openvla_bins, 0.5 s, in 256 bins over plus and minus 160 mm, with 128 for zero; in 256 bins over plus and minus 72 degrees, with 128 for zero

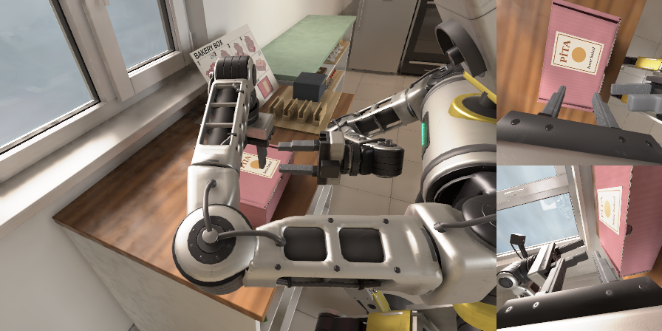R 79 -17 604, -98 -3 19, 10 78 62, 50. L 3 -13 615, 12 66 74, 92 20 -33, 50. Base. Camera 525, -5 -78 -63

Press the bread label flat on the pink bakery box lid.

122 119 118 128 128 128 116 107 137 90 128 128 128 115 128 128 128
